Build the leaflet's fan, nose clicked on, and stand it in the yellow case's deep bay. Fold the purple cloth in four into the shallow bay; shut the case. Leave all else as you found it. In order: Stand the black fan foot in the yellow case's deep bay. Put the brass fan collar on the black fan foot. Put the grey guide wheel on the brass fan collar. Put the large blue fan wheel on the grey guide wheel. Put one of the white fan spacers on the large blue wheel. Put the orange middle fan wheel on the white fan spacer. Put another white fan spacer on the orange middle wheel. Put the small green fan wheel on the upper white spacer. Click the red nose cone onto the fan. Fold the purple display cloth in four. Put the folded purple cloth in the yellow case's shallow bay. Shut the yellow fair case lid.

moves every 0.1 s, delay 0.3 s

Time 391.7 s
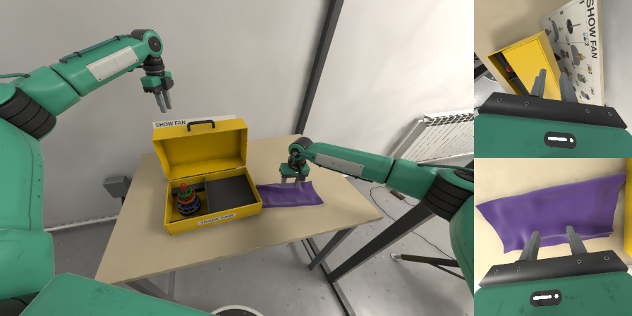C540 R560645370501600500400501495050e620569300 L429566404500600500528500596026e384534325

R501512499
R501509499500500500490
R501505499500499500500
R501502498500498500490
R501502498500498500490
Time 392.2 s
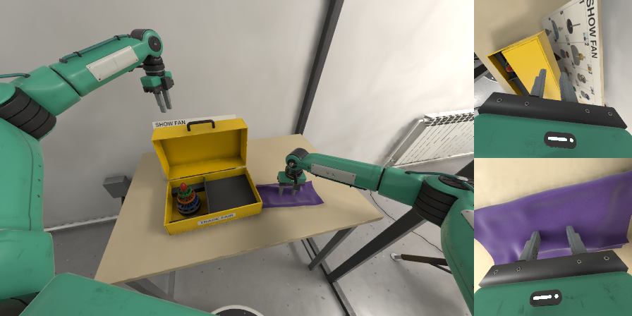C540 R560657369500600500400500498050e618574301 L429566404500600500528500596026e384534325

R501502498500498500490
R501502498500497500490
R501502498500497500490
R501502498500498500490
R501502498500498500490
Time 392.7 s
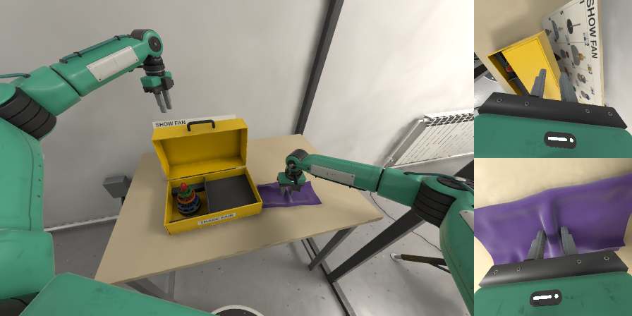C540 R560658369500600500400500495030e618575301 L429566404500600500528500596026e385534325

R501502498500498500494
R501502498500498500494
R501502498500498500495
R501502499500499500495
R501502499500500500495
